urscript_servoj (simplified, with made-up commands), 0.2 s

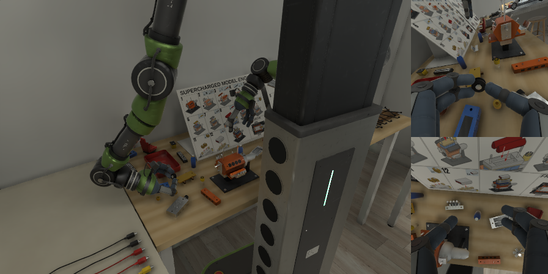R joints -22 -21 102 44 -71 82, 309 -47 912, 15 9 -98, 26 -96 -5, 73, tips 0 -46 145, 12 44 147, -12 44 147. L joints 63 11 28 1 -100 -93, 211 274 836, 28 -90 -33, -92 -16 -35, 14, tips 0 16 129, 12 -15 130, -12 -14 131. Torso joints 844. Base. Camera -519 488 1421, 79 -36 -50, -43 -90 -3
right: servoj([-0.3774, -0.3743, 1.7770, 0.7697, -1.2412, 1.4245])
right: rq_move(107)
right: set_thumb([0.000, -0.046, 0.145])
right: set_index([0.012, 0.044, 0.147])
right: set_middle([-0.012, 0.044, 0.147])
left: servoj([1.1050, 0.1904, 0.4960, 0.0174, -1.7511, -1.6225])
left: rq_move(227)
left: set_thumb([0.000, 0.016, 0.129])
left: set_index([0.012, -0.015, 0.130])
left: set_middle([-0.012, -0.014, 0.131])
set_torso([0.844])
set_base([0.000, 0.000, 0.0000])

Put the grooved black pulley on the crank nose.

right: rq_move(106)
right: set_index([0.012, 0.045, 0.147])
right: set_middle([-0.012, 0.045, 0.147])
left: servoj([1.0259, 0.1069, 0.4608, 0.0251, -1.7825, -1.6147])
left: rq_move(255)
left: set_thumb([0.000, 0.014, 0.128])
left: set_index([0.012, -0.012, 0.128])
left: set_middle([-0.012, -0.012, 0.130])
set_base([0.000, 0.000, 0.0001])
